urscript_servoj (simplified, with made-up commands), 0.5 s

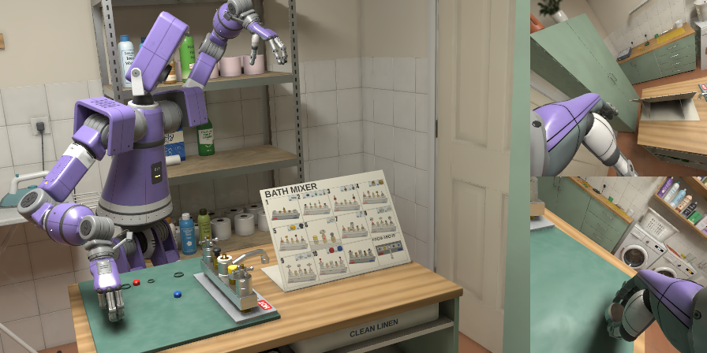R joints -6 52 16 99 30 -62 40, 368 -531 46, 0 0 -100, 80 -61 0, 31, tips 15 23 124, 24 70 125, 6 70 125, -10 41 57. L joints 15 133 35 96 125 -82 28, 348 279 616, 0 0 -100, -100 0 0, 96, tips 15 12 123, 21 -106 124, 4 -106 125, -13 -107 122. Torso joints 528. Base. Camera 1436 -1414 704, -54 81 -24, 84 54 -7
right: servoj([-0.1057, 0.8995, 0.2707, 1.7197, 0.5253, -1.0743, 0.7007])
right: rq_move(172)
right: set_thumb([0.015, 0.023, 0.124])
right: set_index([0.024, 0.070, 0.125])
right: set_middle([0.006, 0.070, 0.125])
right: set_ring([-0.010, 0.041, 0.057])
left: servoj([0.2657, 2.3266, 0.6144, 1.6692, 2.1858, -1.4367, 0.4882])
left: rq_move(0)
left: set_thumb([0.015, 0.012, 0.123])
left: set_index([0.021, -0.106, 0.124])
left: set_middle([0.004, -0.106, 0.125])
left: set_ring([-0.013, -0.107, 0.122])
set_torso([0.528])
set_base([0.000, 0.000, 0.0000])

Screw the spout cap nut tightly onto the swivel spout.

right: servoj([-0.0055, 1.0122, 0.1391, 1.7929, 0.7318, -1.0437, 0.4919])
right: rq_move(210)
right: set_thumb([0.016, 0.034, 0.122])
right: set_index([0.023, 0.064, 0.124])
right: set_middle([0.006, 0.064, 0.123])
right: set_ring([-0.010, 0.042, 0.056])
left: servoj([0.2646, 2.3261, 0.6136, 1.6696, 2.1855, -1.4359, 0.4880])
